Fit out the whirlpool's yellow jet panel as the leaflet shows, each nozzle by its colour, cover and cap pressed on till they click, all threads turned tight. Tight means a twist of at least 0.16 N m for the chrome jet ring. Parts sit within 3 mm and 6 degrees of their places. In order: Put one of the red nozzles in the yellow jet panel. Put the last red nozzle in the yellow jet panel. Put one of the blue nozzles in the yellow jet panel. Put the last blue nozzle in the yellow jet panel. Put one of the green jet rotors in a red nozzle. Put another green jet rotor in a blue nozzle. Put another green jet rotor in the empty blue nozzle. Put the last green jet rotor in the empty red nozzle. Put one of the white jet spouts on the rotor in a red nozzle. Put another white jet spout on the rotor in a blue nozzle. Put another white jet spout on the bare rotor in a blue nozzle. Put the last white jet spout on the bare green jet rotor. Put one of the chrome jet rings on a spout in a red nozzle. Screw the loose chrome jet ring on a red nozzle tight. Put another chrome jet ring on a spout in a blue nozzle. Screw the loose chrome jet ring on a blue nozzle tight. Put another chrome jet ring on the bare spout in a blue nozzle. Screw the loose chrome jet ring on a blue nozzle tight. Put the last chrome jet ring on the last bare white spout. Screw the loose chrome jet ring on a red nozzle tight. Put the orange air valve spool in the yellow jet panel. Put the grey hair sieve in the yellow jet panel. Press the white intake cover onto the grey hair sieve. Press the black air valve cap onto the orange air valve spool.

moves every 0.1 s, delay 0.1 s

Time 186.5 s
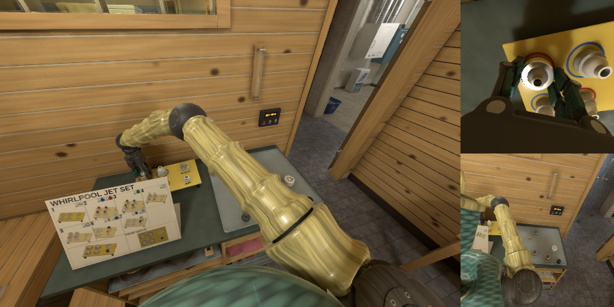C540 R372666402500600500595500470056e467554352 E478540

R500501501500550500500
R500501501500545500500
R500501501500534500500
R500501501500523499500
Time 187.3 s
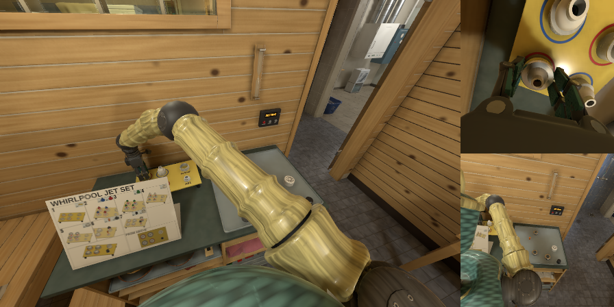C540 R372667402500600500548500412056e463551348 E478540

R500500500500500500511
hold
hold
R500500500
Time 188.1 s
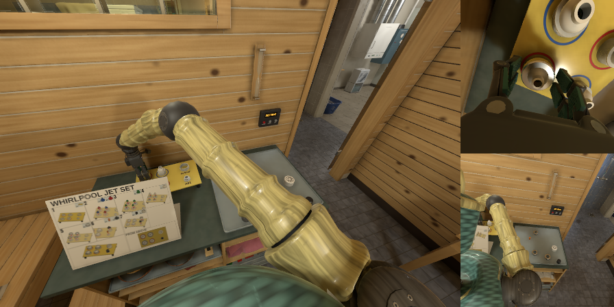C540 R372667402500600500561500421067e464552349 E478540

R501500500501458500500e508505509
R500500500501451500500
R500500500500448500500
R500499500500446500500
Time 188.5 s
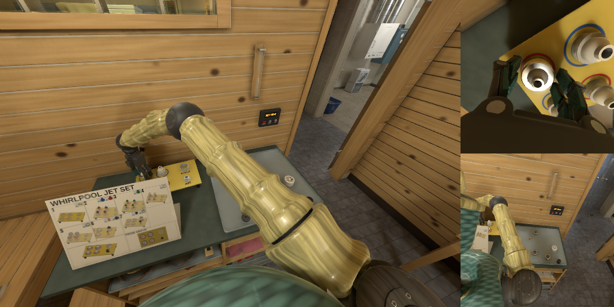C540 R372667402500600500598500478067e468555352 E478540

R500499500500446500500e510509510
R500500499500446500500
R500501500500446500500
R500500500500445500500
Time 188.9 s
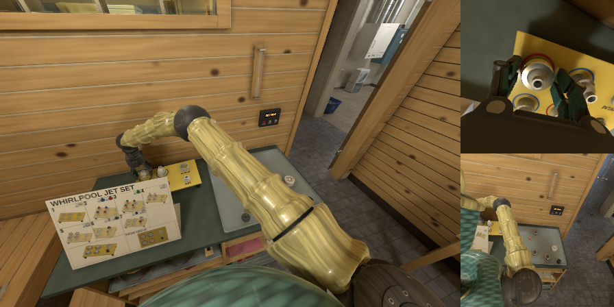C540 R372667402500600500583500555067e471558356 E478540

R500500499500445500500e508509507
R500500500500446500500
R500500500500446500500
R500499500500446500500e507509506
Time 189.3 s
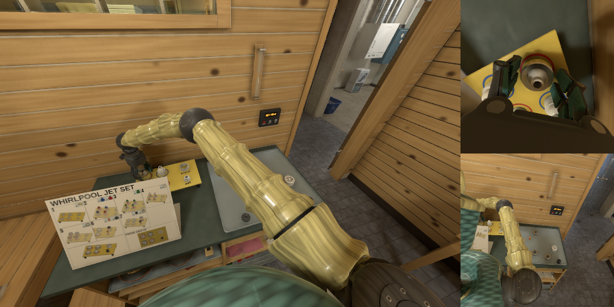C540 R372667402500600500517500599067e474561358 E478540

R500500499500446500500
R500500500500445500500
R500500501500445500500e506509504
R500500500500447501500
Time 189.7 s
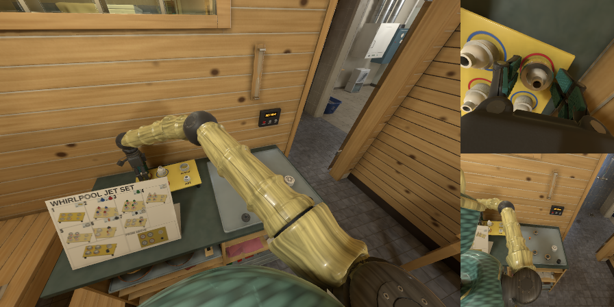C540 R372667402500600500440500580067e476565361 E478540

R500500499500449501500
R500499500501449500500e505507504
R500499500501449500500
R500500500500448500500
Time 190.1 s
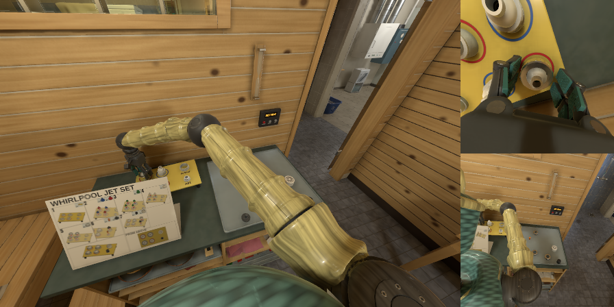C540 R372667403500600500401500516067e479569362 E478540

R500501500500448500500
R500500499500454500500e504508503
R500499499500462500500
R500500500500477500500
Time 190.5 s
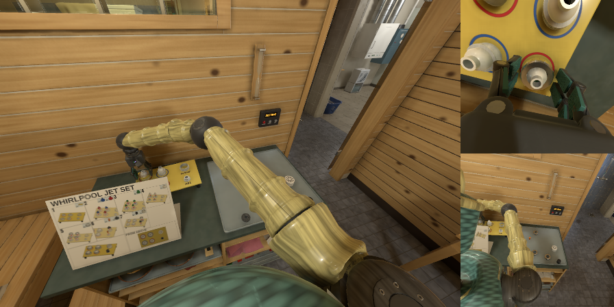C540 R372667402500600500410500455067e480570363 E478540

R500500500500492500500
hold
R500500500500500500500
R500500500500500500483
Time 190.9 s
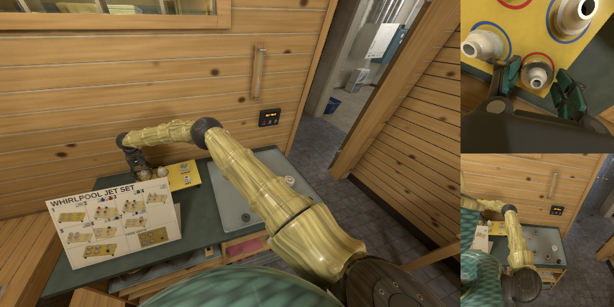C540 R372667402500600500417500444067e480571363 E478540

hold
hold
hold
R500500500500504500500
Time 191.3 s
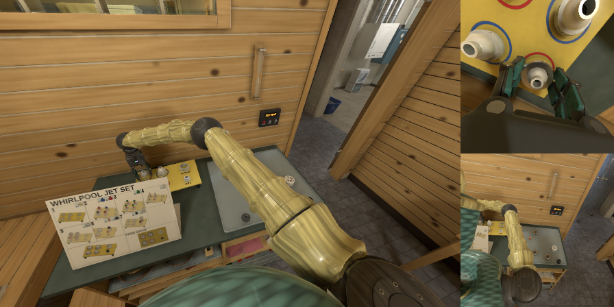C540 R372667402500600500417500444056e480571363 E478540

R500501500500512500493
R500502500500522500504
R500502500500533500500e499498499
R500502499500542500500
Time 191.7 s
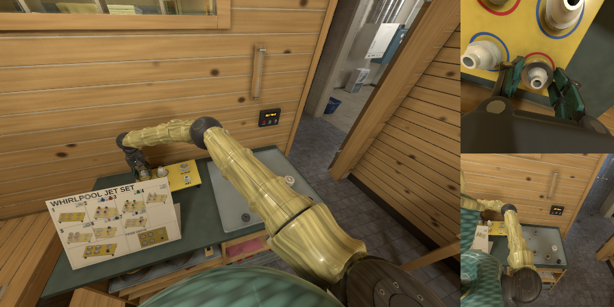C540 R372667403500600500404500472056e479570363 E478540

R499502499500548500500
R499502499500552500500e496495497
R499502499500553500500
R499502499500553500500
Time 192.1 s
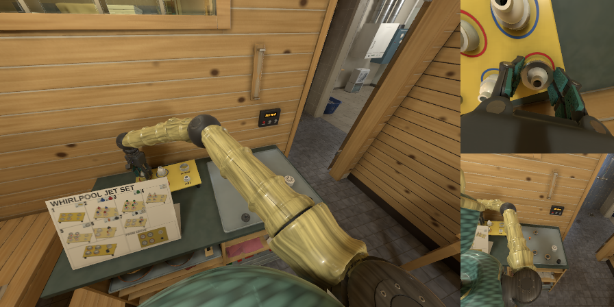C540 R372667403500600500410500544056e478567362 E478540

R499501499500553500500e496494497
R499501499500553500500
R499501500500553500500
R498501500500553500500e493495495
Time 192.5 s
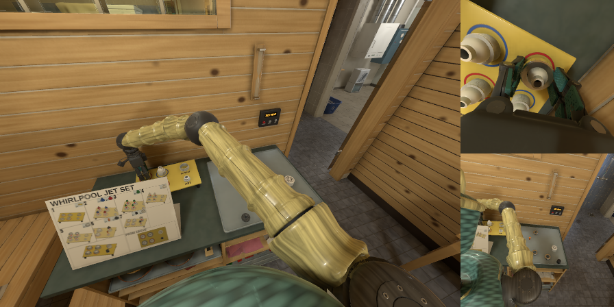C540 R372667402500600500468500595056e476564360 E478540

R498501500500553500500
R498501500500552500500
R498501500500552500500e494493494
R498501500500553500500
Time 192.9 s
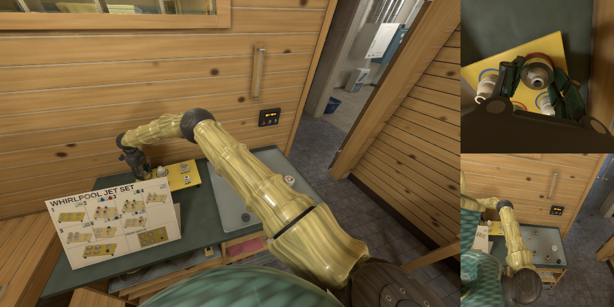C540 R372667402500600500535500594056e474561359 E478540

R498501500500553500500
R498501500500553500500e494494494
R498501501500553500500
R498501501500553500500
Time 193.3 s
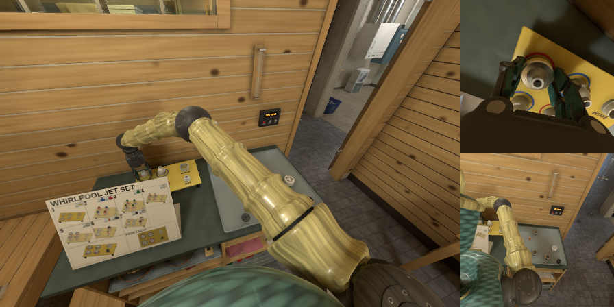C540 R372667402501600499594500533056e470558356 E478540

R498501501501553500500
R499501501501553500500e493493493
R499501501501553500500
R499501501500551500500
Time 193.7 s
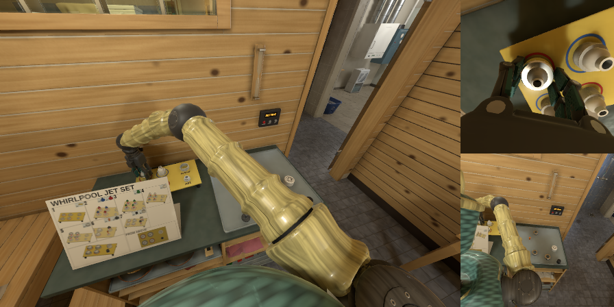C540 R372667402500600500590500457056e467554352 E478540

R499501501500547500500
R499501501500539500500
R500501501500527500500e495498496
R500501501500516500500
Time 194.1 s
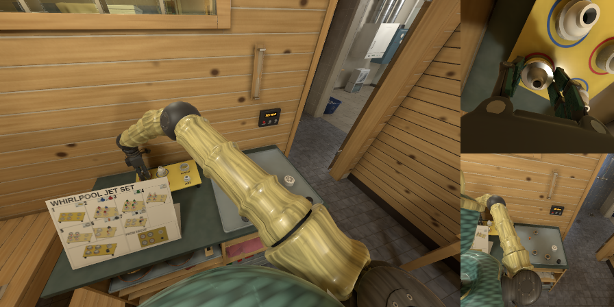C540 R372667402500600500554500416056e464552349 E478540

hold
hold
R500501500500500500511
hold
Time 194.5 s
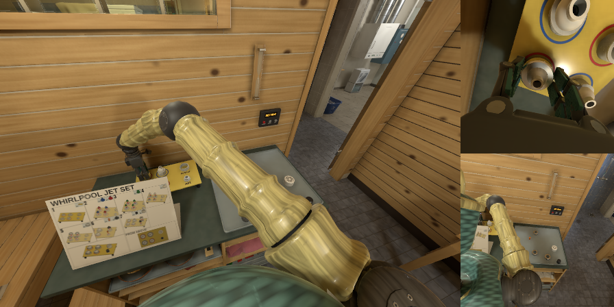C540 R372667402500600500548500412059e464552349 E478540

hold
R500499500
R500499500
R500500500500493500500
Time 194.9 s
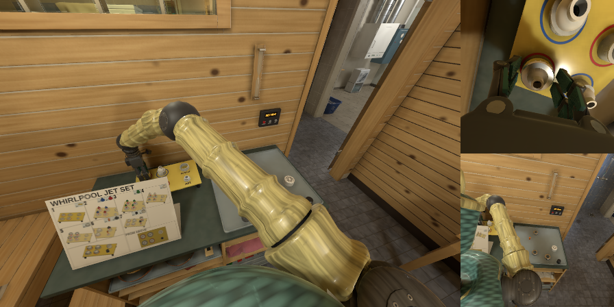C540 R372667402500600500548500412067e464552349 E478540

R500500500500484500500
R500500500501472500500e506503506
R500499500501462500500
R501500500500455500500
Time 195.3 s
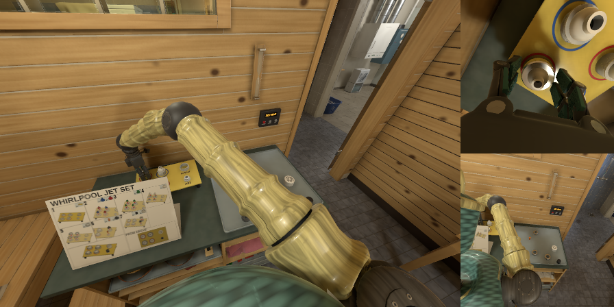C540 R372667402500600500578500438067e466553351 E478540

R500500500500451500500
R500500500500449500500e510508509
R500499500500449500500
R500500500500449500500
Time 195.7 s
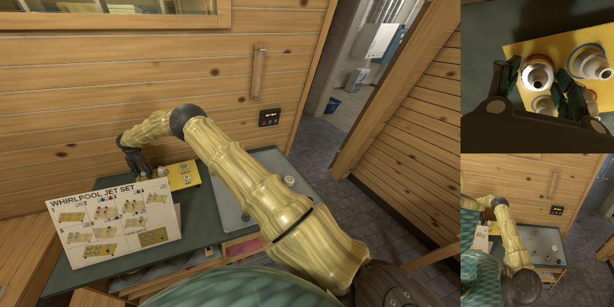C540 R372667402500600500600500507067e470556354 E478540

R500500500500448500500e507510508
R500500500500449500500
R500500500500449500500
R500500499500448500500e508508506
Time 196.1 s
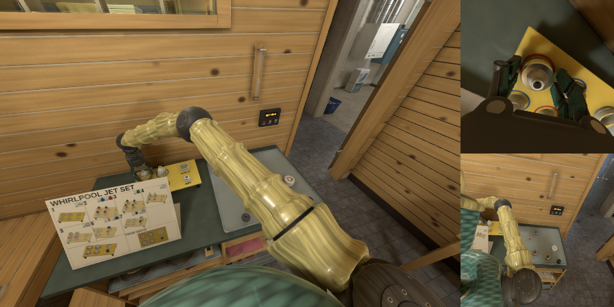C540 R372667402500600500566500575067e472560357 E478540

R500499499500449500500
R500500500500449500500
R499500500500449500500
R500500500500455501500e506508506
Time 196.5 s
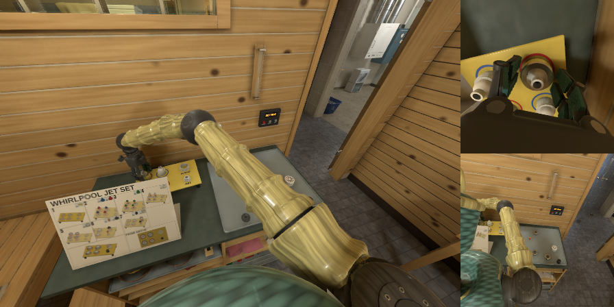C540 R372667402500600500496500600067e474563359 E478540

R500499500500464501500
R501500500501478500500
hold
R499500499500499500500
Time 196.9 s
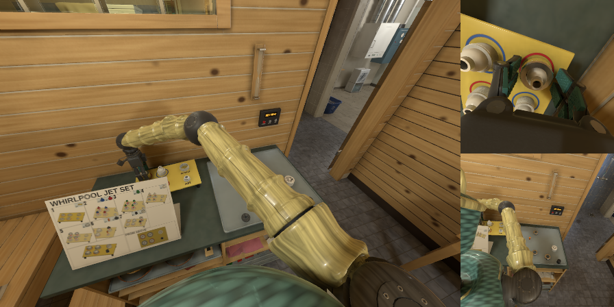C540 R372667402500600500462500592067e476564360 E478540

R500500500500500500483
hold
hold
hold
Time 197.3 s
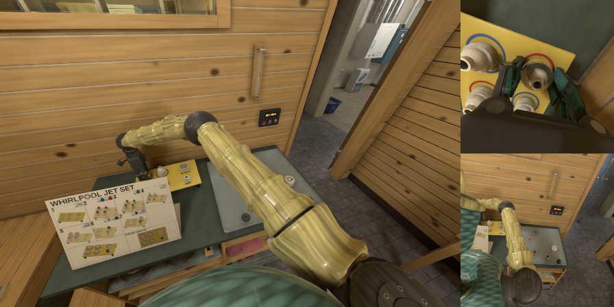C540 R372667402500600500461500592056e476564360 E478540

R500500500500501500500
R500500500500508500493
R500501500500517500504
R500501500500529500500e499499499
R500501500500540500500
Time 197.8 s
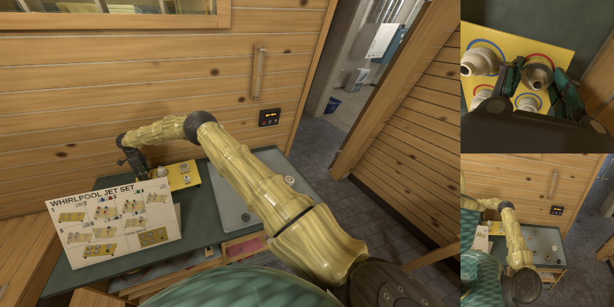C540 R372667402500600500478500598056e475564360 E478540

R500501500500548500500
R500501500500552500500
R499501500500553500500e494493494
R499501500500553500500
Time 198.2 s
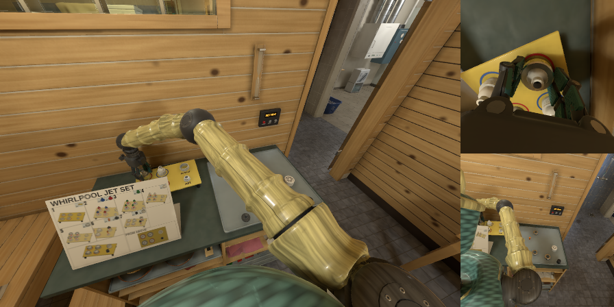C540 R372667403500600500548500588056e473560358 E478540

R500501500500554500500
R500501500500553500500e494494495
R499501500500553500500
R499501500500555500500
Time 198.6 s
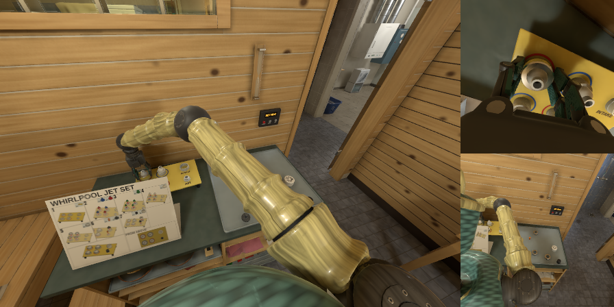C540 R372667403500600500596500527056e470557355 E478540

R499501499500556500500
R499501499500556500500e493494493
R499501500500553500500
R499501500500548500500
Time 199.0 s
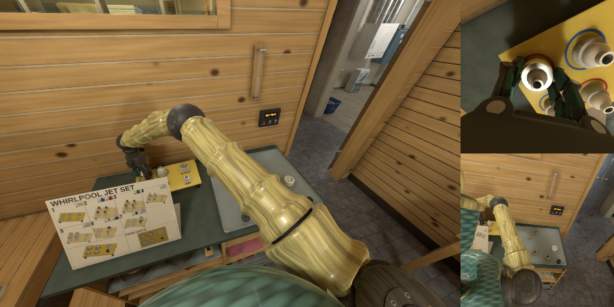C540 R372667403500600500585500448056e466554351 E478540

R499500500500538500500
R499500500500526500500
R499500500500514500500
R499500500500505500500
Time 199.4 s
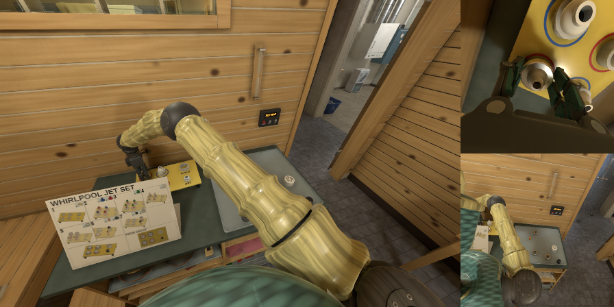C540 R372667403500600500552500415056e464552349 E478540

R499500500500501500500
hold
R499500500500499500511
hold
